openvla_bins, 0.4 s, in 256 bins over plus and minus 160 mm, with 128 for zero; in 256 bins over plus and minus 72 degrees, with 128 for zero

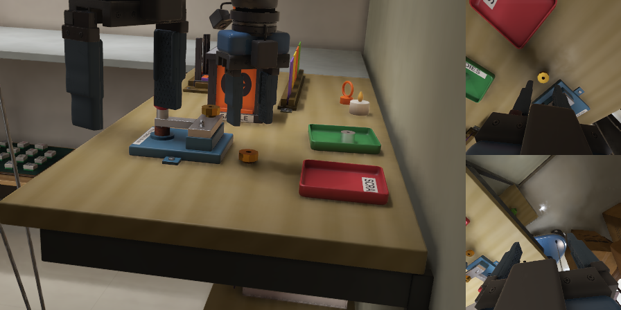R -93 -47 532, -5 95 31, -56 23 -80, 94. L 25 -59 867, -4 95 31, -91 9 -40, 42. Camera 280, 5 -95 -31

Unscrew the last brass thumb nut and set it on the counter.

128 128 128 128 128 128 255 111 104 145 124 205 153 113
